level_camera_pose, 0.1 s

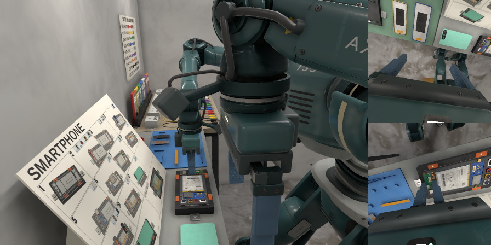R 3 392 654, -1 100 0, 0 0 -100, 16. L 65 197 247, 0 100 0, -1 0 100, 110. Base. Camera 1248, -2 35 94, 100 5 0
R501598413499600500500500400016 L516549312500600500499500600110 B500500500

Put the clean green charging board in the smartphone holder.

R500597413499600500500500400011
